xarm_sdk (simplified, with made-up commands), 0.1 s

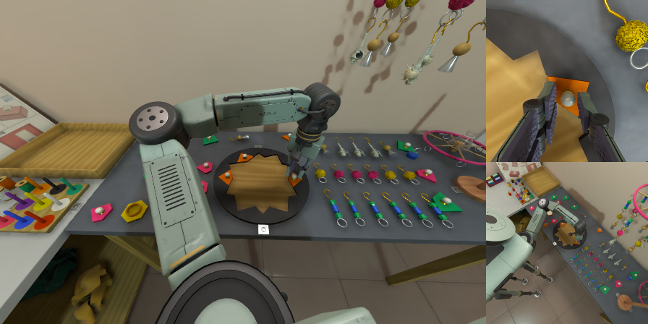R 556 -281 49, 0 0 -100, -75 -66 0, 25. Base. Head -13 45. Camera 235 -19 462, 69 -16 -70, -23 -97 0
arm.set_servo_cartesian([556.5, -281.3, 48.6, 180.0, -0.3, -49.0])
arm.set_gripper_position(176)
base.move(0.0, 0.0, 0.0)
head.move(-13.4, 44.7)

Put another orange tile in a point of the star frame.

arm.set_servo_cartesian([587.2, -294.1, 70.0, 180.1, -2.8, -48.4])
base.move(-0.1, 0.0, 0.0)
